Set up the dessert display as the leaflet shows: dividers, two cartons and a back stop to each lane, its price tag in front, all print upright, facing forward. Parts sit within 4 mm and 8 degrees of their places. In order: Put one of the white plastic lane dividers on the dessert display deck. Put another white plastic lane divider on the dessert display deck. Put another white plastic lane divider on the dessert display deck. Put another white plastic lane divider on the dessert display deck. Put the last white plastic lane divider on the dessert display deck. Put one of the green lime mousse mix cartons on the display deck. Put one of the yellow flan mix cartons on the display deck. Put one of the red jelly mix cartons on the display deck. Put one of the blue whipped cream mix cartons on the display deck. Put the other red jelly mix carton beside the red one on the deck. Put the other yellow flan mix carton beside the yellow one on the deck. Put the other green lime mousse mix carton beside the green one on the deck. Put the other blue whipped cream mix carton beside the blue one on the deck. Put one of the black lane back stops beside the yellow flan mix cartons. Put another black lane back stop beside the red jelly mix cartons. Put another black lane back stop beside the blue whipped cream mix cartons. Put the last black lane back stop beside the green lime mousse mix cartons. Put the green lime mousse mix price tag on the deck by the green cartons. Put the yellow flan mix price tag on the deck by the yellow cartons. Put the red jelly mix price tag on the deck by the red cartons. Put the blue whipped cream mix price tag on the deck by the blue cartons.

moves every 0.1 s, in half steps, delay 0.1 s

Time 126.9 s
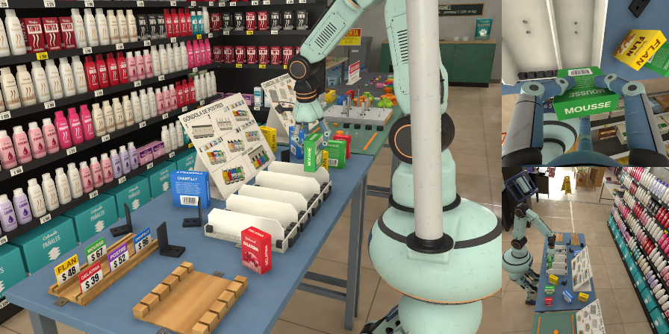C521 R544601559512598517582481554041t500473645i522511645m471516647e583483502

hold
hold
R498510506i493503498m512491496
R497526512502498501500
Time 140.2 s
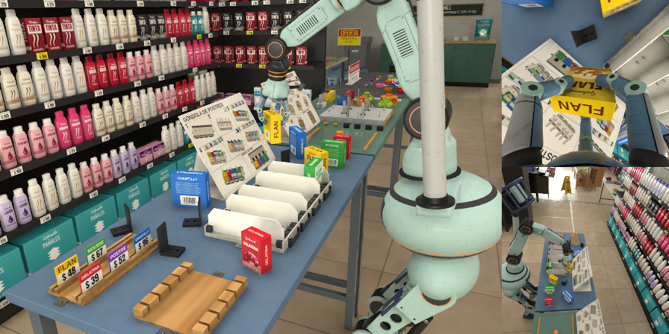C521 R518590600494598518469516406043t500472646i525512645m472517646e589489556

R487512428498514499500
R493522458
R497518481497502501500
hold
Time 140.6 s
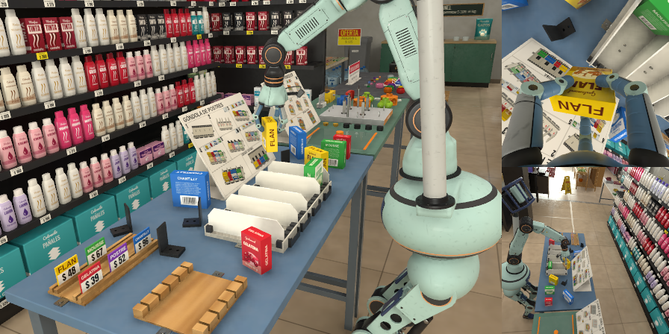C521 R515593587496598518462516409043t500472646i524512645m471517647e589488552

hold
hold
B500502500
B500507500
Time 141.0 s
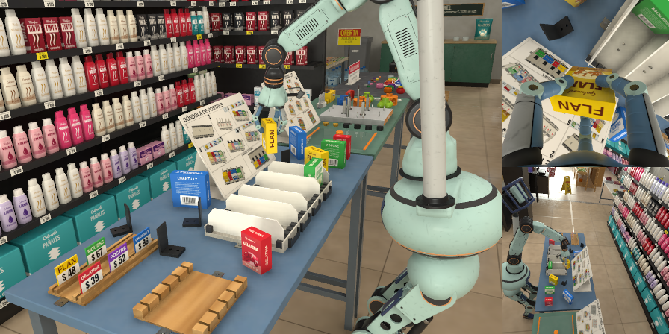C521 R515594586496598518461515409043t500472646i524512645m471517647e589488552

B499510500
Ri494502498m510492496 B499509500
hold
hold
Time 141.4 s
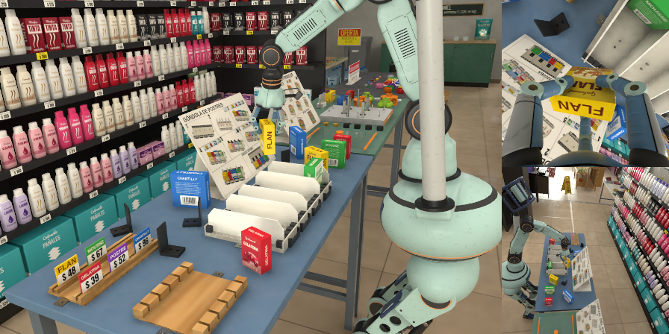C521 R513594583496598518461515409043t500472646i523513645m471516647e587488548

Ri496498498m512494496
hold
hold
hold
